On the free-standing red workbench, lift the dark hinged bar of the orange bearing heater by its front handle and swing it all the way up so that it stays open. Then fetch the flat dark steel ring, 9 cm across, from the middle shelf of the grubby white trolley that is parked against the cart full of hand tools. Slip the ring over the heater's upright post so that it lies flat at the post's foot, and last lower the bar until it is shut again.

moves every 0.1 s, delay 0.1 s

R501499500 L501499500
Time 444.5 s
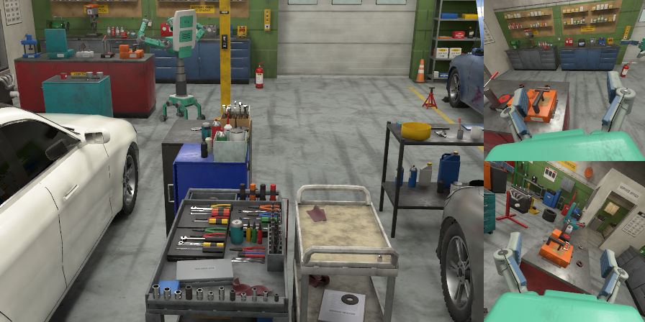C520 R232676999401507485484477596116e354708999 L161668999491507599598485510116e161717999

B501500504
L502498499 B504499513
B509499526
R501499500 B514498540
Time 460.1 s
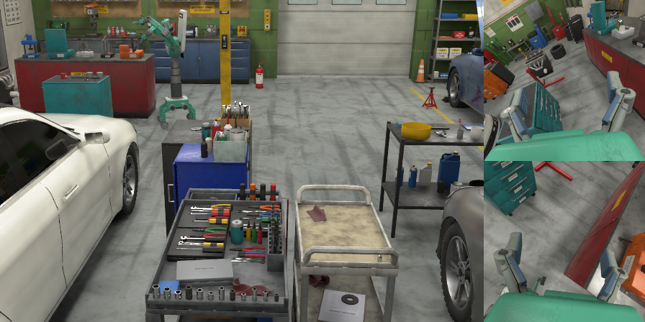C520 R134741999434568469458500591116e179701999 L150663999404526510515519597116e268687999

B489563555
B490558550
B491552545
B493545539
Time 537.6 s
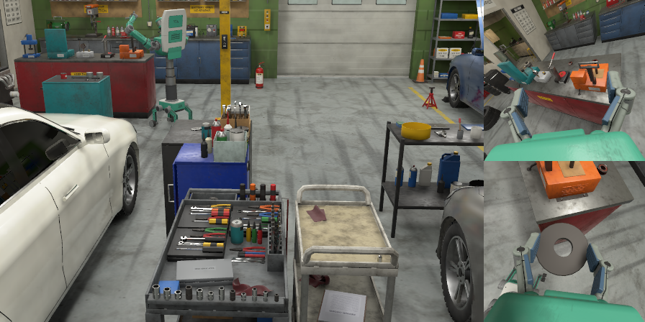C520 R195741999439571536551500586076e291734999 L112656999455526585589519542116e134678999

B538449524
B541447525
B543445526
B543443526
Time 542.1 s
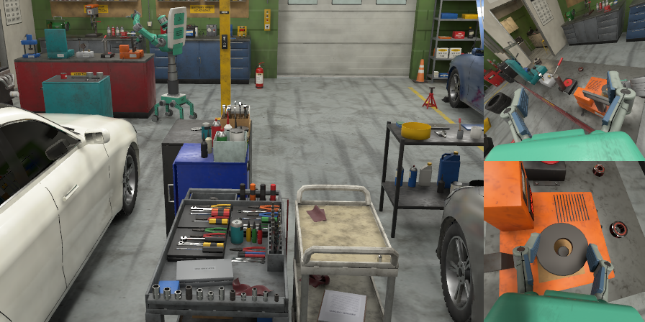C520 R096761999434571526537500593076e201740999 L101656999438526574578519560116e148679999

hold
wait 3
R503497501
hold
hold
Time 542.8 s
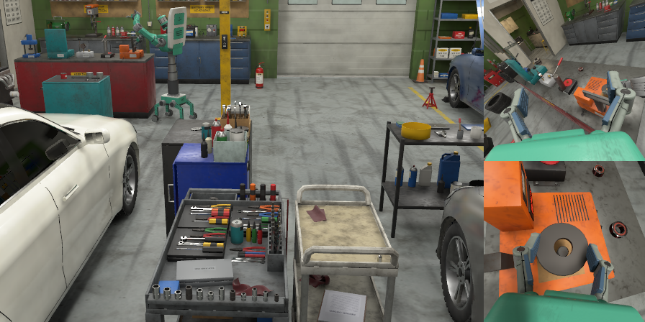C520 R096760999434571526537500593076e201740999 L101656999438526574578519560116e148679999

hold
R504503501
R505508501
R505511501
R503512500
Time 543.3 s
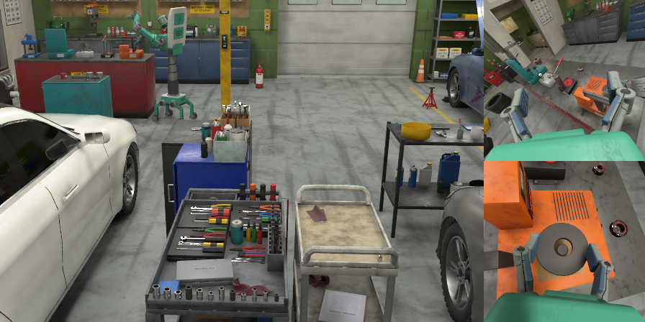C520 R097763999434571526537500593076e202741999 L101656999438526574578519560116e148679999

R502515500
R501517500
R502521501
R502525501
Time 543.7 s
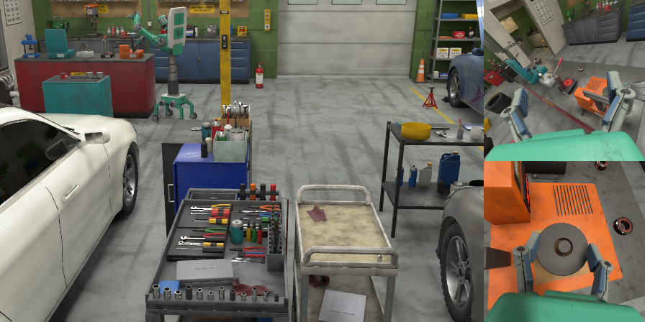C520 R097770999434571526537500593076e203745999 L101656999438526574578519560116e148679999

R502524500
R502519500
R502513500
R502509501
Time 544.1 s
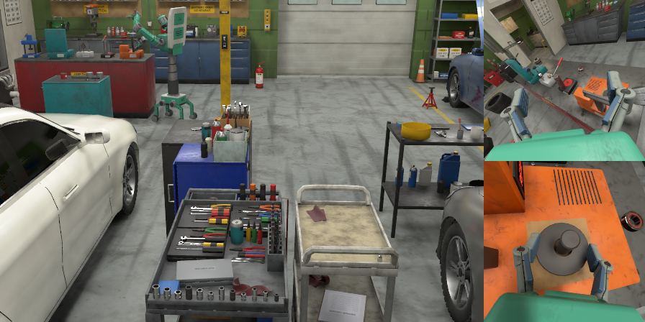C520 R097780999434571526537500593076e203750999 L101656999438526574578519560116e148679999

R502505501
hold
hold
hold
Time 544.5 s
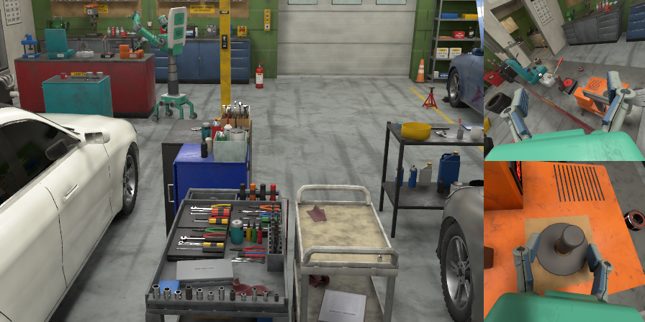C520 R097781999434570526537500593076e203750999 L101656999438526574578519560116e148679999

R501498501500500500500
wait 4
R502499500500500500528
hold
hold
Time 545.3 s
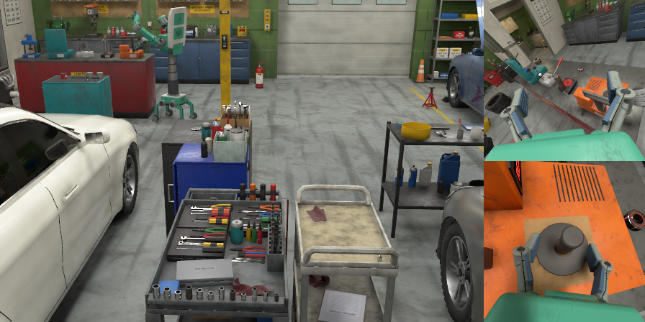C520 R097781999434570526537500593076e203750999 L101656999438526574578519560116e148679999

hold
hold
hold
R503497500
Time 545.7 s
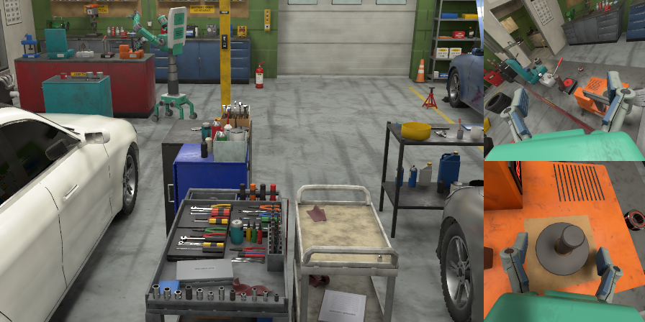C520 R097782999434570526537500593105e203750999 L101656999438526574578519560116e148679999

R508491499
R513483497
R519472495
R522463492500500500460
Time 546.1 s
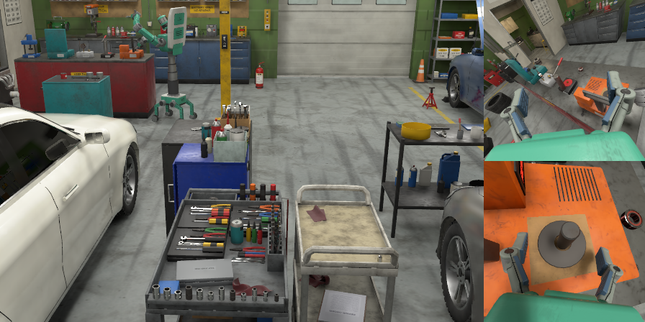C520 R102775999434570526536500593105e205747999 L101656999438526574578519560116e148679999

R522458490500500500460
R520455487500498500460
R516452481500495501500e497481498
R513448477500493502460
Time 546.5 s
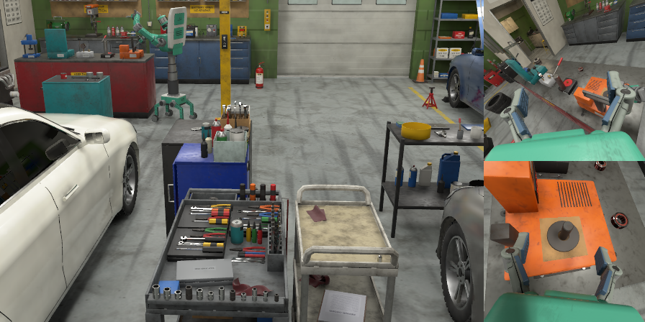C520 R109758999432570524533500594082e205739999 L101656999438526574578519560116e147679999

R510446473500492503460
R509447473501492503470
R509446473501492503500
R510446473501492503500e493475487
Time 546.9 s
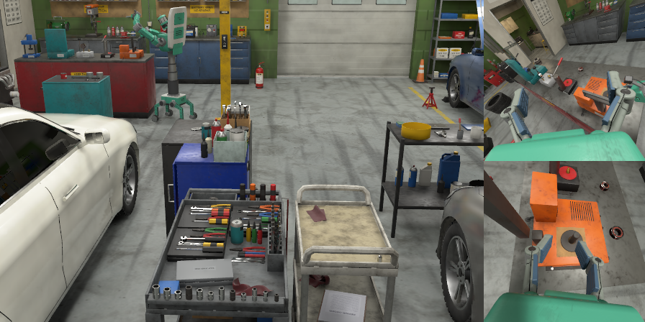C520 R112739999428567518524500597034e204731999 L101656999438526574578519560116e147678999

R510446472500491503500e494476487
R509447473500491503500e494475485
R506446472501491504500e494473483
R502451470501492503500e492475478
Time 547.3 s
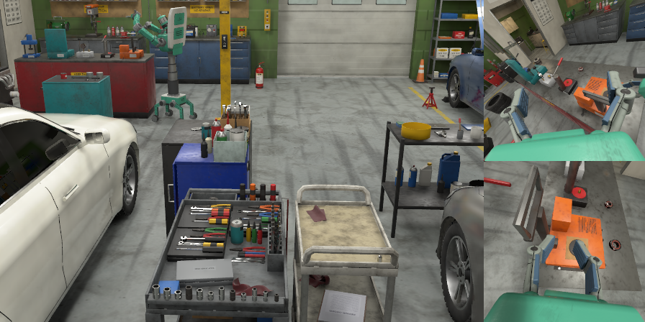C520 R116714999423563508510500600034e201716999 L101656999438526574578519560116e148679999

R492462469
R483476470
R479492478500500501500
R480503488
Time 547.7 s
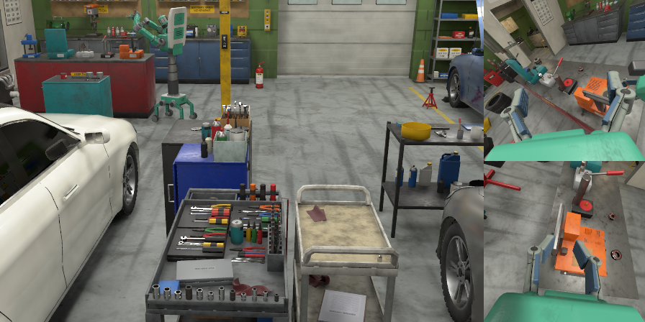C520 R109703999422562505506499600034e196708999 L101656999438526574578519560116e148679999

R483511497
R485515501
R487517502
R487516502
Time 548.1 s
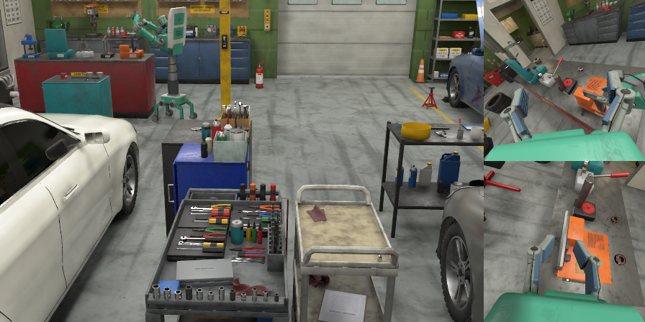C520 R102709999422562505506500600034e193712999 L101656999438526574578519560116e148679999

R489514501
R491511501
R496506501
hold
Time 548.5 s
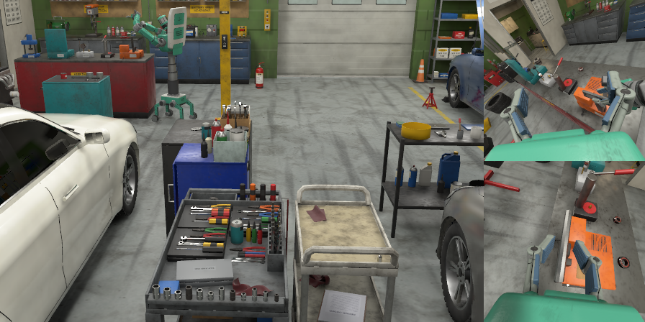C520 R097715999422562505506500600034e192714999 L101656999438526574578519560116e148679999

hold
R502498500500500500466
hold
hold
hold
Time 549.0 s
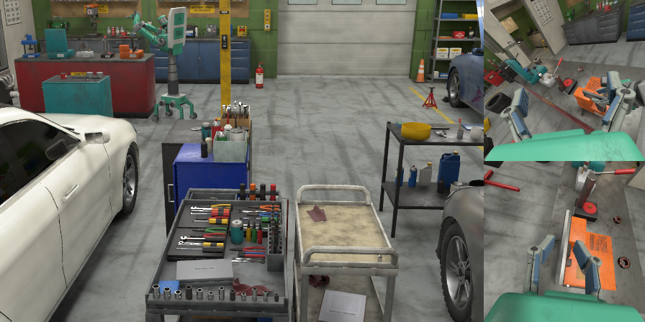C520 R097715999422562505506499600034e192714999 L101656999438526574578519560116e148679999

hold
hold
hold
hold
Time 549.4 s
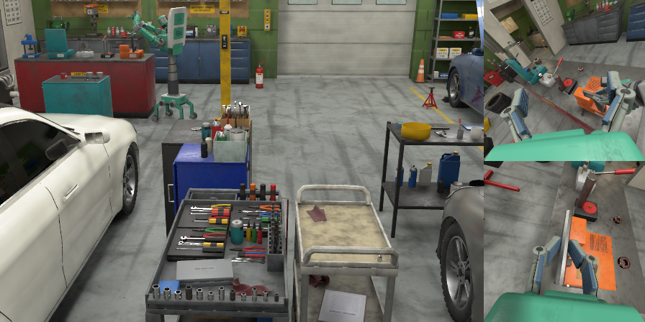C520 R097715999422562505506499600015e192714999 L101656999438526574578519560116e148679999

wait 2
R503497507496500501500
R503497515492500501500
R504496526487500501500
R504497534483500501500e508522526
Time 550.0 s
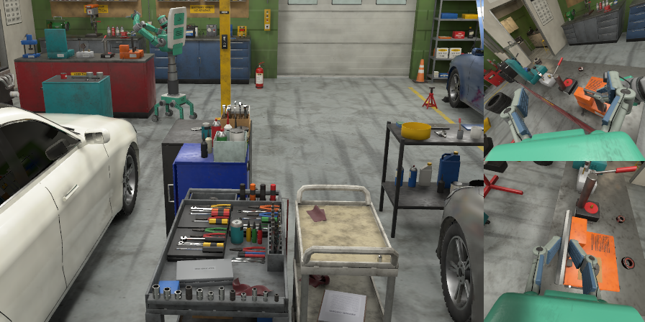C520 R097714999421561499505509599015e194717999 L101656999438526574578519560116e148679999

R504499540480500501500e511527529
R504502542480500501500e513528529
R504506541480500501500e514529527
R504508540480500500500
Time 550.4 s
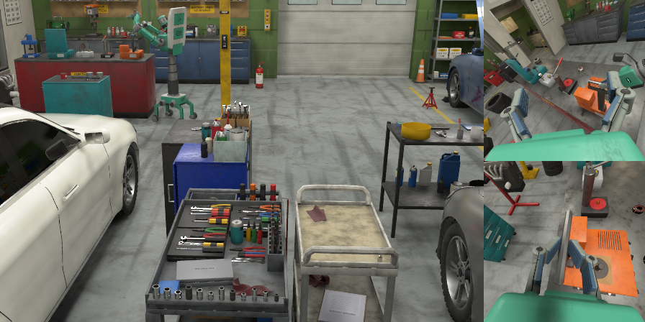C520 R098715999420557481504537593015e200729999 L101656999438526574578519560116e148678999

R504512539480500500500e519524526
R504514538480501501500e521520526
R504517536480501501500e523519525
R504520535480500500500e523521522
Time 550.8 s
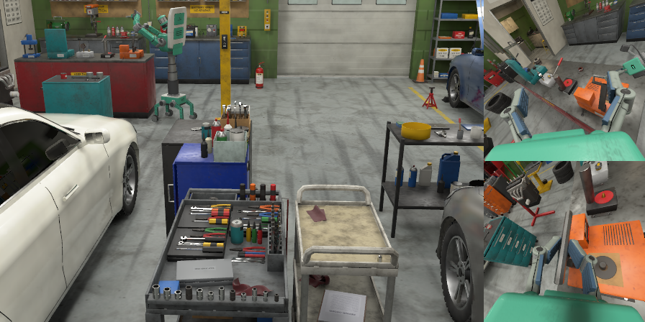C520 R099721999419547466504563577015e209738999 L101656999438526574578519560116e148679999

R503522533480500500500e522520519
R503524532480500500500e522523516
R503527529480500501500e520528512
R503529527481500501500e519526510
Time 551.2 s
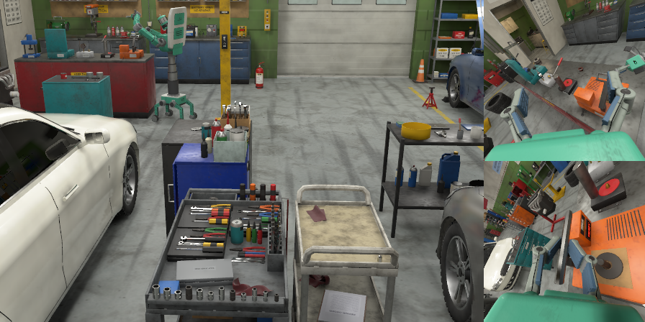C520 R100730999419534453503583556015e219747999 L101656999438526574578519560116e148679999

R503531525480500500500e517526507
R503532522480500500500e515526504
R503532519481500501500e512529500
R503532516482500501500e510529497
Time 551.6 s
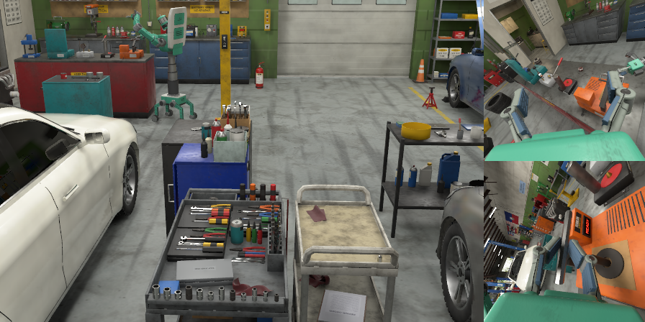C520 R100743999418518445501596529015e226758999 L101656999438526574578519560116e148679999

R502530513483500500500e506529493
R502528510484500500500e504528491
R502524507486501500500e503523492
R502520505489501500500e502520491
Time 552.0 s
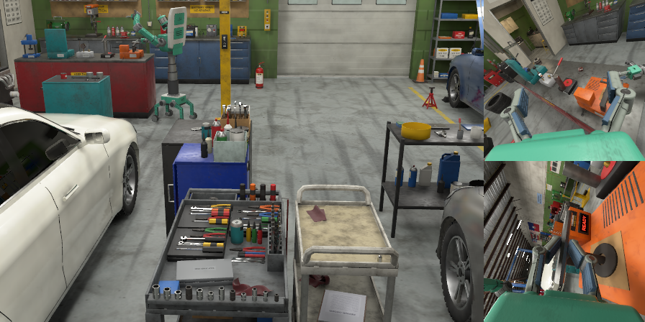C520 R101755999418504443500600506015e229770999 L101656999438526574578519560116e148679999

R502515504492500500500e500515492
R502511503494500500500e499510494
R502507502496500500500e499505497
R502505502497500500500e499502498
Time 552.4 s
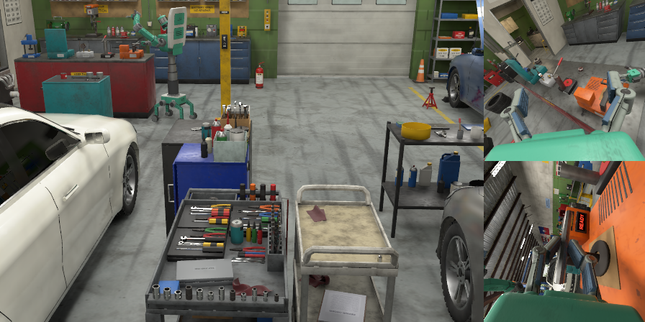C520 R101761999418497443500600495015e229775999 L101656999438526574578519560116e148679999

R502503501498500500500
R502503501498500500500
R502502501
R502502501499501500500
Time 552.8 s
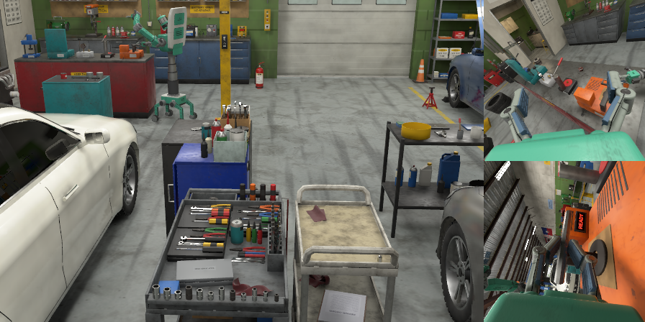C520 R101762999418495443500600492015e230776999 L101656999438526574578519560116e148679999

hold
hold
R501499501500500500500
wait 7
R501499500500500500525
hold
hold
hold
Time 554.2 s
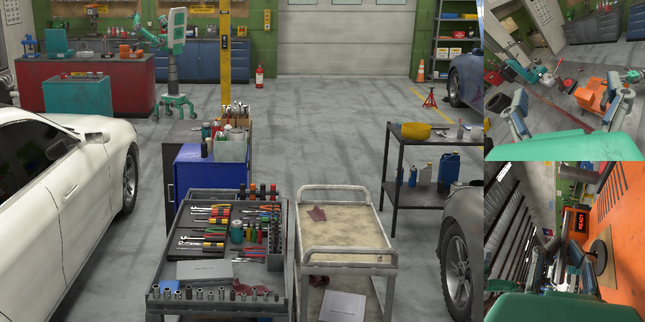C520 R101762999418495443499600492015e230776999 L101656999438526574578519560116e148679999

hold
hold
R502497500
R507498503
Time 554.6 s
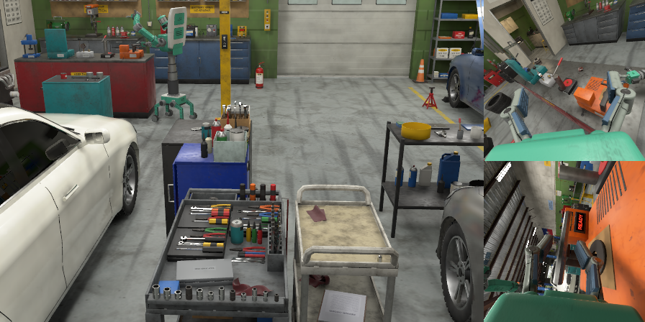C520 R101763999418495443500600492040e230776999 L101656999438526574578519560116e148679999

R515501509500500500540
R525501517500500500540
R534497522500499500540
R536492522504498502538
